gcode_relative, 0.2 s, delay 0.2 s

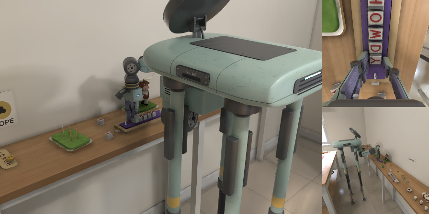R 556 -23 905, 0 -1 -100, -100 -1 0, 32. Base. Camera -579 784 1554, 70 -60 -40, -65 -76 0

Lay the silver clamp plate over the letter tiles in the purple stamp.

G91 G1 X-2.6 Y-23.0 Z28.4 A0.0 B0.0 C0.0 S69.2
